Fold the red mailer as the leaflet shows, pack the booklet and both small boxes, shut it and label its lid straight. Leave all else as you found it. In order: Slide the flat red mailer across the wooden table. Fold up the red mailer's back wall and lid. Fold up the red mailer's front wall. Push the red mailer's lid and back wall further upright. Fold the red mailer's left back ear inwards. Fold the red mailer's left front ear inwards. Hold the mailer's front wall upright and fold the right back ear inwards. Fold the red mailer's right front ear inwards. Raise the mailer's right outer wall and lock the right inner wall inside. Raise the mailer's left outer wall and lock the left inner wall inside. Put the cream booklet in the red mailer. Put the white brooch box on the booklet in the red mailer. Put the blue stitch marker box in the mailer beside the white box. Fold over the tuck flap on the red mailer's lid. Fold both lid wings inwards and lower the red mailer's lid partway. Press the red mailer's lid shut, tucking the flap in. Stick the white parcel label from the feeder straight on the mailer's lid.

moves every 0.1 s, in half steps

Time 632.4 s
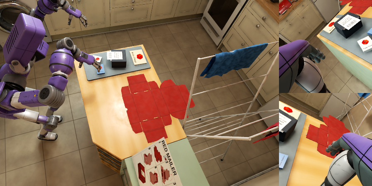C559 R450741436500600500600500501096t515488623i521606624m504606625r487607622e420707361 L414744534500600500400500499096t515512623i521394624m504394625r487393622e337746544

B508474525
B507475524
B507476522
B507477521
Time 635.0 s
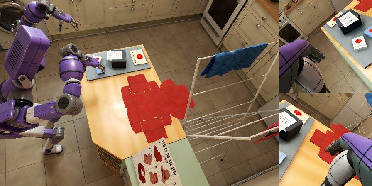C559 R456741431500600500598500521096t515488623i521606624m504606625r487607622e442707351 L401744519500600500402500479096t515512623i521394624m504394625r487393622e324746514

B505489503
B508484505
B511479507
B513475509
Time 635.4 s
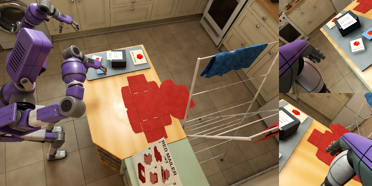C559 R460741427500600500597500523096t515488623i521606624m504606625r487607622e447707347 L404744515500600500403500477096t515512623i521394624m504394625r487393622e327746508

B515471509
B516469510
B517466511
B518464512
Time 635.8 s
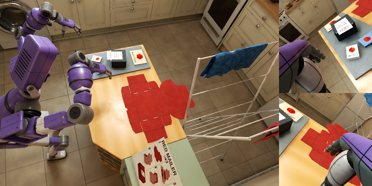C559 R469741419500600500597500526096t515488623i521606624m504606625r487607622e458707339 L410744505500600500403500474096t515512623i521394624m504394625r487393622e333746497

B519463512
B519463512
B519465512
B518467512
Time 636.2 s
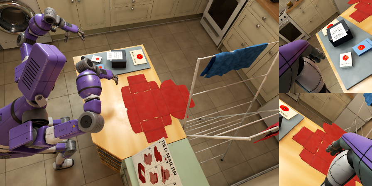C559 R478741411500600500596500529096t515488623i521606624m504606625r487607622e471707330 L416744495500600500404500471096t515512623i521394624m504394625r487393622e340746483

B517468511
B515470510
B513475508
B511479507
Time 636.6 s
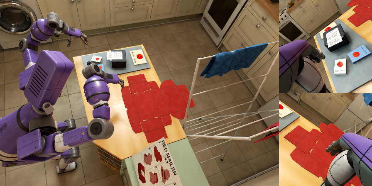C559 R488741403500600500595500532096t515488623i521606624m504606625r487607622e482707323 L423744485500600500405500468096t515512623i521394624m504394625r487393622e347746472

B508483506
B506487504
B504493502
hold
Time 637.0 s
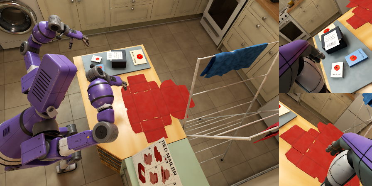C559 R492741400500600500594500533096t515488623i521606624m504606625r487607622e487707320 L426744481500600500406500467096t515512623i521394624m504394625r487393622e350746467

hold
hold
hold
hold
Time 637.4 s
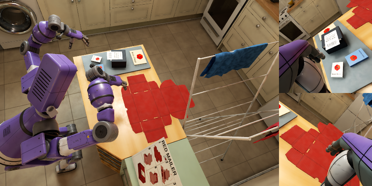C559 R491741401500600500594500533096t515488623i521606624m504606625r487607622e487707320 L426744481500600500406500467096t515512623i521394624m504394625r487393622e350746467

hold
hold
hold
R496502502502500502500
R489508507505500509500
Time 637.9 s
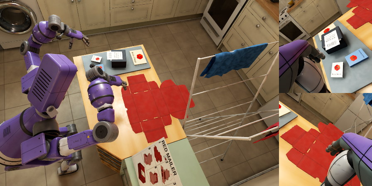C559 R491742401499600501594501533096t515488623i521606624m504606625r487607622e487707320 L426744481500600500406500467096t515512623i521394624m504394625r487393622e350746467

R483514515511502517500e504508496
R474518520516502526500e505508494
R464520525521504534500e507512493
R451520530524508542500e511520493
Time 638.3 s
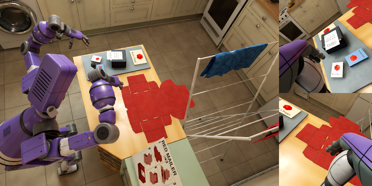C559 R483746406477596514593517532096t515488623i521606624m504606625r487607622e488709319 L426744481500600500406500467096t515512623i521394624m504394625r487393622e350747467

R441518533527510553500e513526493
R434510536529514561500e511522489
R428500538532520571500e513530489
R428484540531526581500e515536485
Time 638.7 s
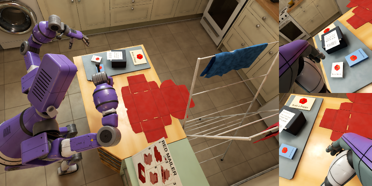C559 R467746415440570539580553528096t515488623i521606624m504606625r487607622e491714317 L426744481500600500406500467096t515512623i521394624m504394625r487393622e350746467

R430468538530530591500e513534485
R438452537527534601500e514538481
R455436536522540612500e514546481
R479420534517544622500e512546481 Le496498500
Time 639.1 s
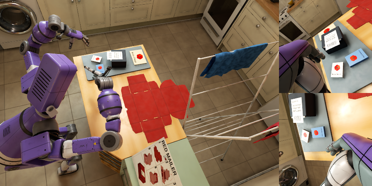C559 R454732425425504566528592526096t515488623i521606624m504606625r487607622e494722314 L426744481500600500406500467096t515512623i521394624m504394625r487393622e349746467

R507416529510544629500e512548479
R538414525506546637500e510548479
R570420520503546641500e508546479
R599432513503544643500e506546478
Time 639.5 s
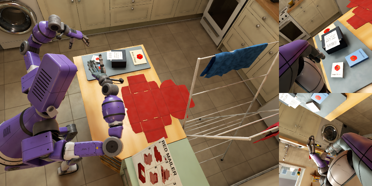C559 R467712430480448583445576534096t515488623i521606624m504606625r487607622e496731310 L426744481500600500406500467096t515512623i521394624m504394625r487393622e350746467

R626452505503544645500
R641472497506544639500
R646490487508542633500
R641508477511542623500
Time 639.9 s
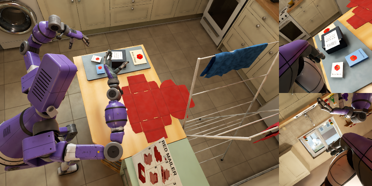C559 R495707430548460578417508555096t515488623i521606624m504606625r487607622e496740307 L426744481500600500406500467096t515512623i521394624m504394625r487393622e349746467

R640524464513544622500e499526488
R626536457516544610500e499522490
R615546448519546604500e500520498
R597554445520546594500e500518496
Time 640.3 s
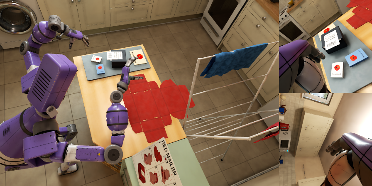C559 R527718418585519550470440574096t515488623i521606624m504606625r487607622e496745305 L426744481500600500406500467096t515512623i521394624m504394625r487393622e349746467

R584564437518546590500e498514496
R566566436517546584500e498512498
R548570434515546578500e500510502
R534574435514546572500e500512500
